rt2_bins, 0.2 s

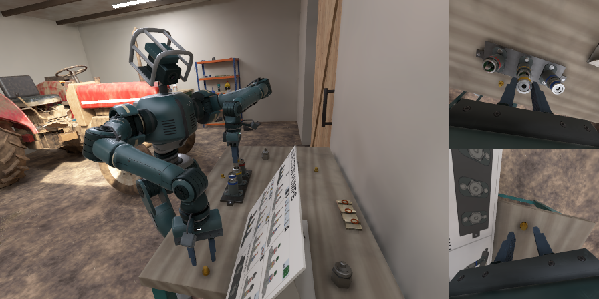R 605 -310 53, 1 0 -100, -57 -82 -1, 37. L 381 74 131, 0 0 -100, 56 -83 0, 30. Base. Camera 961 -543 495, -67 65 -35, 71 69 -9

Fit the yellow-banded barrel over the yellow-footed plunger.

0 128 128 128 128 128 128 168 128 128 124 128 128 128 199 128 128 128
